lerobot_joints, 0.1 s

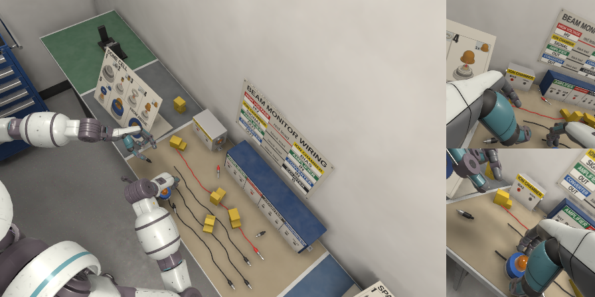R joints 28 34 -44 130 7 -100 62, 508 -113 925, -1 -1 -100, 98 -20 -1, 63, tips 21 16 153, 33 99 155, 8 99 154. L joints 50 54 -60 120 48 -34 79, 591 28 1029, -5 -78 -63, -100 7 0, 29, tips 21 -24 153, 22 -92 155, 9 -54 92. Torso joints 559. Camera 116 -538 2293, 46 21 -86, 53 -85 8
{"right_j1.pos": 28.4, "right_j2.pos": 34.2, "right_j3.pos": -43.9, "right_j4.pos": 130.2, "right_j5.pos": 6.6, "right_j6.pos": -100.2, "right_j7.pos": 61.7, "right_grip.pos": 53, "right_thumb_x.pos": 20.9, "right_thumb_y.pos": 16.0, "right_thumb_z.pos": 153.0, "right_index_x.pos": 33.5, "right_index_y.pos": 99.1, "right_index_z.pos": 154.8, "right_middle_x.pos": 8.4, "right_middle_y.pos": 98.9, "right_middle_z.pos": 154.4, "left_j1.pos": 49.7, "left_j2.pos": 53.6, "left_j3.pos": -60.1, "left_j4.pos": 119.9, "left_j5.pos": 47.7, "left_j6.pos": -33.6, "left_j7.pos": 78.9, "left_grip.pos": 25, "left_thumb_x.pos": 21.5, "left_thumb_y.pos": -23.5, "left_thumb_z.pos": 153.5, "left_index_x.pos": 21.7, "left_index_y.pos": -92.3, "left_index_z.pos": 155.0, "left_middle_x.pos": 8.7, "left_middle_y.pos": -54.4, "left_middle_z.pos": 92.3, "t1.pos": 559.2}

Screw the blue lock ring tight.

{"right_j1.pos": 29.9, "right_j2.pos": 42.0, "right_j3.pos": -44.1, "right_j4.pos": 130.2, "right_j5.pos": 20.1, "right_j6.pos": -84.0, "right_j7.pos": 46.4, "right_grip.pos": 51, "right_thumb_x.pos": 21.2, "right_thumb_y.pos": 17.4, "right_thumb_z.pos": 153.3, "right_index_x.pos": 34.0, "right_index_y.pos": 98.6, "right_index_z.pos": 154.9, "right_middle_x.pos": 9.2, "right_middle_y.pos": 98.7, "right_middle_z.pos": 154.6, "left_j1.pos": 49.6, "left_j2.pos": 53.6, "left_j3.pos": -60.2, "left_j4.pos": 119.7, "left_j5.pos": 47.7, "left_j6.pos": -33.5, "left_j7.pos": 78.8, "left_grip.pos": 25, "left_thumb_x.pos": 21.3, "left_thumb_y.pos": -23.5, "left_thumb_z.pos": 153.5, "left_index_x.pos": 21.8, "left_index_y.pos": -93.0, "left_index_z.pos": 155.0, "left_middle_x.pos": 8.7, "left_middle_y.pos": -54.8, "left_middle_z.pos": 92.3, "t1.pos": 559.7}
